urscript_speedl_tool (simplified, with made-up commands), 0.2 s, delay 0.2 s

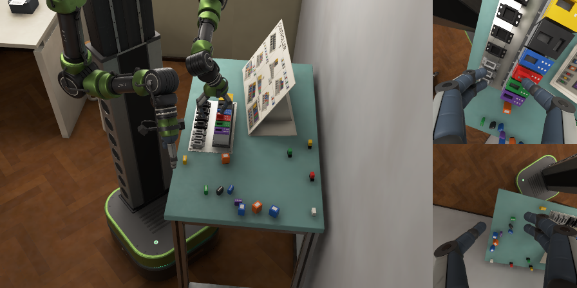R -129 1032 925, 0 100 0, -24 0 97, 64, tips 0 -41 145, 12 40 146, -12 40 146. L -7 1188 1283, -11 99 -3, 97 12 22, 58, tips 0 37 144, 12 -38 147, -12 -38 146. Base. Camera 1303, 0 73 68, 100 -1 0

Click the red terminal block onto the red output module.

right: speedl(in_tool([0.001, 0.001, -0.001, 0.00, 0.00, 0.00]), a=5)
right: rq_move(126)
right: set_thumb([0.000, 0.000, 0.000])
right: set_index([0.000, 0.000, 0.000])
right: set_middle([0.000, 0.000, 0.000])
left: speedl(in_tool([-0.001, -0.007, -0.048, 0.00, 0.00, 0.00]), a=5)
left: rq_move(128)
left: set_thumb([0.000, 0.007, 0.003])
left: set_index([0.000, 0.000, 0.000])
left: set_middle([0.000, 0.000, 0.000])
set_base([0.000, 0.000, 0.00])
